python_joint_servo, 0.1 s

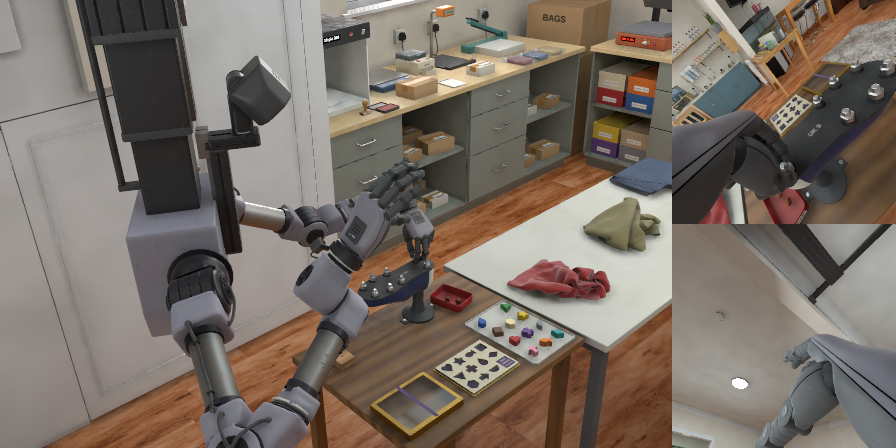R joints 14 71 139 -41 -36 125, 429 -271 720, 91 40 9, 0 -23 97, 96, tips 15 -12 123, 26 105 124, 5 106 125, -16 106 122, -40 102 103. L joints 49 25 57 54 -101 -74, 609 394 190, 0 0 -100, -34 94 0, 9, tips 15 -34 124, 21 -59 126, 5 -58 125, -12 -42 56, -28 -40 51. Torso joints 470. Base. Camera 178 -1334 1232, 10 88 -46, 99 -15 -7
right.servo_j([0.244, 1.242, 2.419, -0.716, -0.622, 2.183])
right.gripper.move(0.096)
right.move_thumb(0.015, -0.012, 0.123)
right.move_index(0.026, 0.105, 0.124)
right.move_middle(0.005, 0.106, 0.125)
right.move_ring(-0.016, 0.106, 0.122)
right.move_little(-0.040, 0.102, 0.103)
left.servo_j([0.858, 0.430, 1.003, 0.947, -1.765, -1.289])
left.gripper.move(0.009)
left.move_thumb(0.015, -0.034, 0.124)
left.move_index(0.021, -0.059, 0.126)
left.move_middle(0.005, -0.058, 0.125)
left.move_ring(-0.012, -0.042, 0.056)
left.move_little(-0.028, -0.040, 0.051)
torso.move(0.470)
base.move(0.000, 0.000, 0.000)

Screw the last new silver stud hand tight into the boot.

right.servo_j([0.251, 1.223, 2.422, -0.697, -0.613, 2.152])
left.servo_j([1.038, 0.384, 0.684, 0.851, -1.850, -1.639])
left.gripper.move(0.000)
left.move_thumb(0.018, -0.056, 0.116)
left.move_index(0.020, -0.045, 0.121)
left.move_middle(0.005, -0.048, 0.120)
left.move_little(-0.027, -0.040, 0.051)
